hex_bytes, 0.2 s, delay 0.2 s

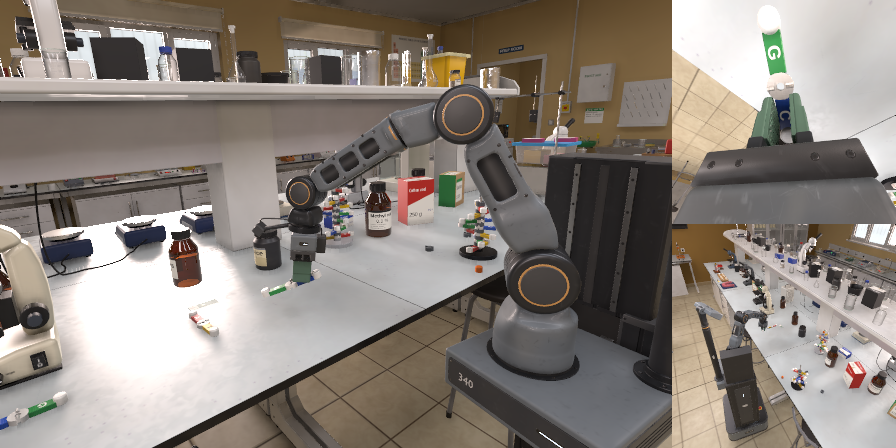R -92 328 799, -13 99 -1, -6 0 100, 17. Base. Camera 1369, -1 26 97, 100 5 0

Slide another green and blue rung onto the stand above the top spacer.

5E59726BE7D984E9ACFFF800800800
